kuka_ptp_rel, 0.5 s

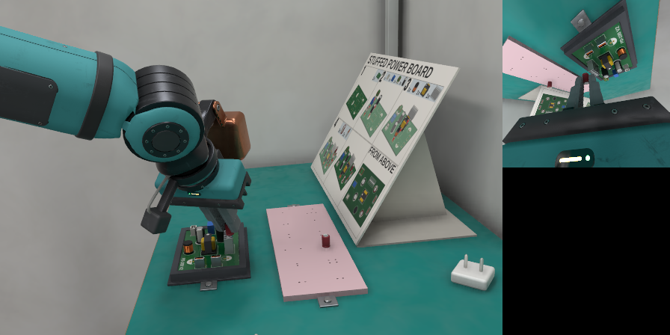R joints -2 -8 121 32 44 -61, 637 101 76, 42 38 -83, -69 72 -1, 12. Camera 429 -477 344, 38 88 -29, 90 -42 -8

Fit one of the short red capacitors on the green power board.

PTP_REL {A1 0.30, A2 1.03, A3 1.65, A4 2.33, A5 -0.39, A6 -6.08}
GRIP(7.7)
